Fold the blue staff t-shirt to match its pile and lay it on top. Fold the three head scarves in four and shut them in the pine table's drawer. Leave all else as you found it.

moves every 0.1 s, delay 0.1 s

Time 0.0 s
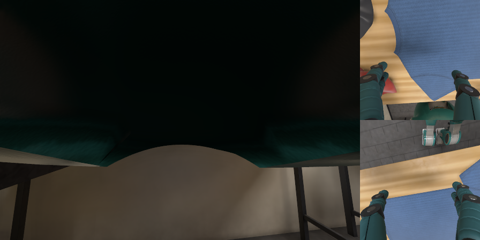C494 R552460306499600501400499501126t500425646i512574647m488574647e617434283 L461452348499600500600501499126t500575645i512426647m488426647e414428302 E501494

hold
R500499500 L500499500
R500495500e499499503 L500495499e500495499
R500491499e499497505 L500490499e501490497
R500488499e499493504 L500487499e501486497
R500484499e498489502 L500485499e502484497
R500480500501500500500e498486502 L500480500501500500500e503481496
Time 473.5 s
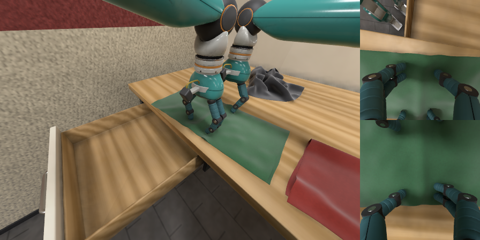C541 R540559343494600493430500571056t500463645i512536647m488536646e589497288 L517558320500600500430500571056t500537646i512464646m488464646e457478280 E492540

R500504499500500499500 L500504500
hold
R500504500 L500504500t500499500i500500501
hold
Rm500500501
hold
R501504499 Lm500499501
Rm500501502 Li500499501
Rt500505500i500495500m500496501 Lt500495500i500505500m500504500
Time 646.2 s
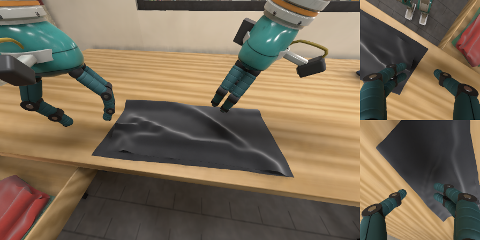C546 R528540314483596523440508421055t500463645i512536647m488536646e592432286 L455541296500600500406500466055t500537646i512465647m488464647e390460265 E495545

R493500508491514500500e490503505 L518499496500505500500
R494501507491514500500e492506505 L518500497500505500500
R493499508492513501500e493505504 L519499497500505500500
R492501507492513501500 L520501496500505500500
R492501506491514500500 L520500496500505500500
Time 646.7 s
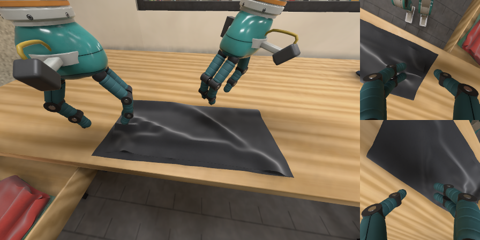C546 R524540318486598510421495439055t500463645i512536647m488536646e586433288 L466541294500600500403500475055t500537646i512465647m488464647e397461271 E495545

R492500505491514500500 L520499497500505500500
R492501505493514500500 L521500497500506500500
R491502504495515498500 L522501496500506499500
R490504504495515497500 L525504496500507499500e521502511
R489506504496515496500 L527506497500508500500
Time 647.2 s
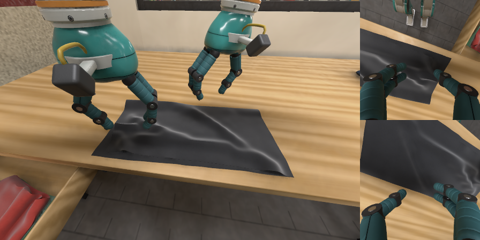C546 R520540320489599500407489465055t500463645i512536647m488536646e581438291 L477541292500600500401500486055t500537646i512465647m488464647e406463276 E495545

R490509504496515496500e477504506 L530508498500508500500
R490510504497514496500e477506505 L531509498500507500500
R490511504497514496500e480509505 L531510498500507500500
R490511504497513496500 L531510498500507500500
R491514502497513496500 L531511497500507500500
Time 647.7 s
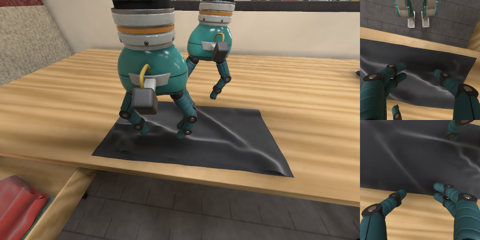C546 R514546322496600494400496495055t500463645i512536647m488536646e567443295 L496547290500600500400500502055t500537646i512465647m488464647e425468284 E495545

R491511503497512497500 L530509498501506499500
R492508503498509498500 L523508499501505499500
R495505501499506498500 L514506499500503500500
R498502500 L507502500
hold
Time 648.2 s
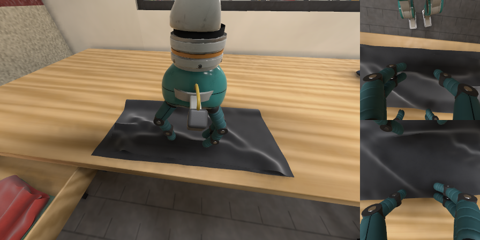C546 R510550323499600491400500510055t500463645i512536647m488536646e562447296 L507550290500600500400500509055t500537646i512465647m488464647e434471285 E495545

hold
hold
R499502500 L500502500
R499505500 L499505500
R499508499 L499507500
R499509499 L499508500
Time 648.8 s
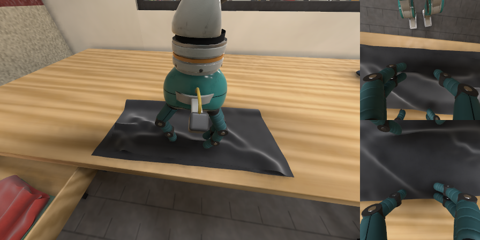C546 R510552323499600492400500510055t500463645i512536647m488536646e561448296 L506552290500600500400500509055t500537646i512465647m488464647e435472285 E495545

R499510499 L500509501
R499510499 L500509501500501499500
R499508499 L499508500
R499506500 L499506500
hold
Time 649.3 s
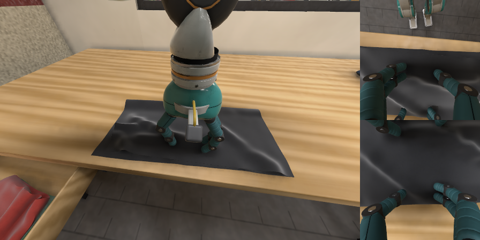C546 R509556323499600492400500510055t500463645i512536647m488536646e560451296 L506556290501600500401501510055t500537646i512465647m488464647e435475285 E495545

L500501500
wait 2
Rm500502501
hold
R501503500 L500501501
L500503501
L500504500
Rm500503502 Li500499500
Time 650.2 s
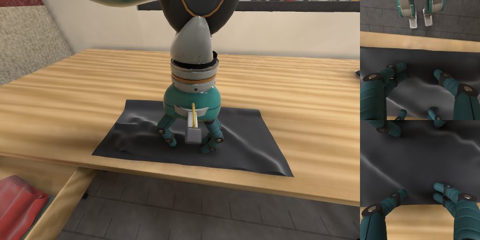C546 R509557323498600492400499509055t500463645i512536647m488535646e560452297 L506557290501600500401501510055t500537646i512465646m488465647e435476285 E495545

R500504500 L499504500
hold
Lm500498500
Rm500505502
R501503500 Li500498501
hold
Rm500506501
R501504500
Rt500505500i500495500m500496500 L500503500t500495500i500504500m500504500
R501503500m500495500
Rt500505500i500495500 Li500505500m500505500
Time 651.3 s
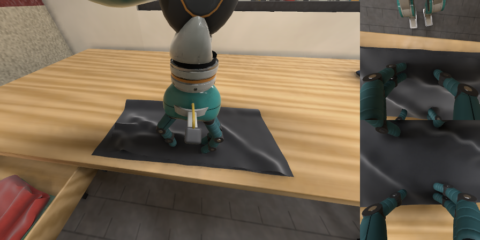C546 R509557323498600492400499509051t500465646i512534647m488534646e560452297 L506557290501600500401501510053t500536645i512465646m488465646e435476285 E495545

Rt500505500i500495500m500495500 Lt500495500m500505500
Rt500505500i500495500 Lt500495500i500504500
Rt500505500i500495500m500495500 Lt500495500i500504500m500505500
R502504499t500505500i500495500 L499503500t500495500i500504500
Rt500505500i500495500m500496501 Lt500495500i500504500m500505500
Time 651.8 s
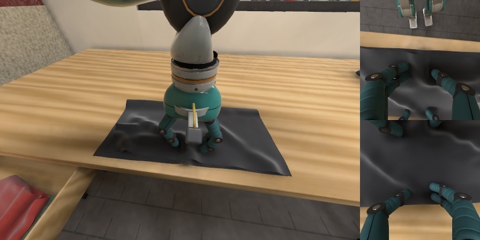C546 R509557323498600492400499509039t500472646i512527647m488530646e560452297 L506557290501600500401501510044t500531646i512469646m488471646e435476285 E495545

Rt500505500i500495500m500496501 Lt500495500i500504501
Rt500505500i500495500 Lt500495500i500504501m500504501
Rt500505500i500495500m500495500 L500504500t500494499i500504500m500504500
Rt500505500i500495500 Lt500494500i500505500m500505500
Rt500505500i500495500m500495500 Lt500495500i500505500m500505500
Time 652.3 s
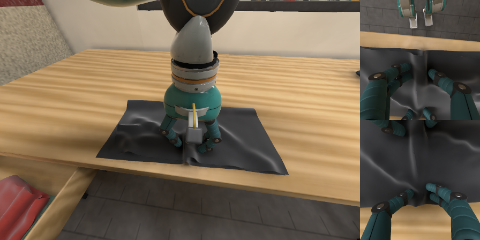C546 R509557323498600492400499509027t500480646i512519647m488527646e560452297 L507557290501600500401501510033t500525645i512474646m488475647e435476285 E495545

Rt500505500i500495500 Lt500495500m500505500
Rt500505500i500495500 L499503500t500495500i500504500m500505500
Rt500505500i500495500m500496501 Lt500495500i500505500m500505500
Rt500505500i500495500 Lt500495500m500505500
Rt500506500i500495500m500496501 L499504500t500495500i500504500m500505500
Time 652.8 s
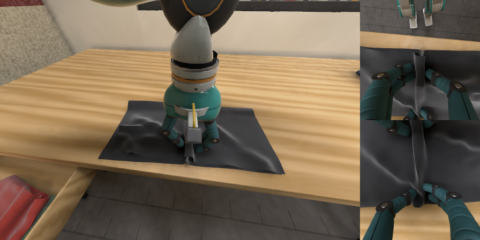C546 R509556323498600492400499509014t500486646i512512647m488524646e560452297 L506557290501600500401501510020t500518646i512480646m488482646e435476285 E495545

Rt500506500i500494500m500495500 Lt500495500i500504500m500505500
Rt500506499i500494499m500495500 Lt500495500i500504500m500505500
Rt500507499i500493499m500495500 L500503500t500494499i500504500m500505500
Rt500506499i500494499m500496500 Li500504500m500505500
Rt500506500i500494500m500496501 Lt500494499i500504500m500505500
